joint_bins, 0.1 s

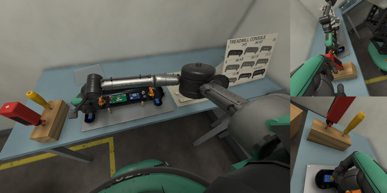R joints 76 10 -90 91 54 -53 28, 432 173 66, 1 0 -100, 51 86 0, 0, tips 14 44 123, 23 50 125, 5 51 124, -10 43 56, -22 42 51. L joints 43 108 -45 98 141 -78 -87, 342 460 222, -1 0 -100, -26 97 0, 16, tips 17 -25 107, 17 -68 108, 6 -43 74, -10 -41 66, -21 -39 59. Torso joints 274. Base. Head -15 47. Camera 117 -20 515, 59 -18 -79, -25 -97 2

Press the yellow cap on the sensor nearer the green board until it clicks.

129 128 129 128 129 127 127 0 128 128 128 128 128 128 128 128 128 128 128 128 128 128 128 128 128 128 128 128 128 128 41 128 128 128 128 128 128 128 128 128 128 128 128 128 128 128 128 128 128 128 128 128
